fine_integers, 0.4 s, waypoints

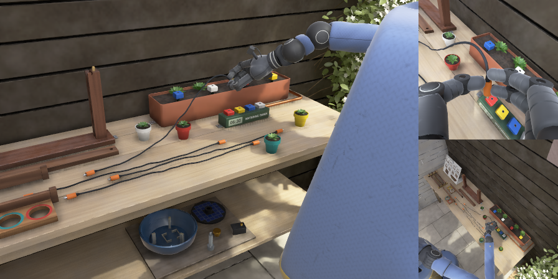R 770 -443 203, 80 24 -55, 43 -87 24, 4, tips 0 -16 158, 15 7 161, -15 14 160. Base. Camera -83 630 687, 59 -66 -47, -74 -67 2
77020,-44309,20278,-26445,-8039,-14909,441,0,-1605,15805,1517,724,16074,-1517,1446,16029,0,0,0

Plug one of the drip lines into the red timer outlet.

79135,-46860,19269,-23775,-5373,-18236,0,0,263,14613,1517,-971,14983,-1517,-233,15125,-25,-42,-6
